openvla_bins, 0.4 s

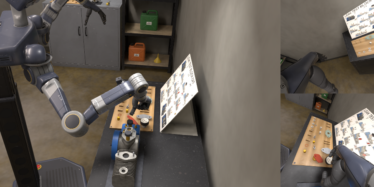R -24 91 1278, -24 85 46, 42 -34 84, 32, tips 15 14 108, 16 80 109, 6 43 75, -10 40 66, -21 39 60. L -280 -437 1617, -4 84 55, -95 14 -29, 96, tips 15 12 123, 21 -106 124, 4 -106 125, -13 -107 122, -28 -104 102. Base. Camera 887, 4 -84 -55

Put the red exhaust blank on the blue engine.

124 145 161 125 77 107 87 128 128 128 128 128 128 128 128 128 128 128 128 128 128 128 128 128 128 128 128 128 255 128 128 128 128 128 128 128 128 128 128 128 128 128 128 128 128 128 128
